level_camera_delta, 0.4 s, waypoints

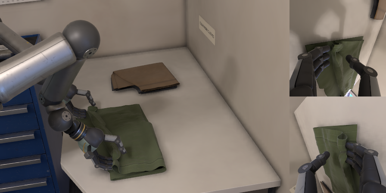R -157 770 1018, 66 75 10, -74 66 -11, 44, tips 0 -30 145, 23 29 147, 0 31 147, -23 29 147. L -304 774 1372, 65 75 9, 74 -66 10, 42, tips 0 31 145, 23 -28 147, 0 -29 147, -23 -28 147. Base. Camera 815, -4 47 88, 100 8 0

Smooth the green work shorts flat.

R490499499499500505506t500495500i500504500m500503500r500505500 L489499498499500505509t500505501i500495500m500496500r500495500 B500500500
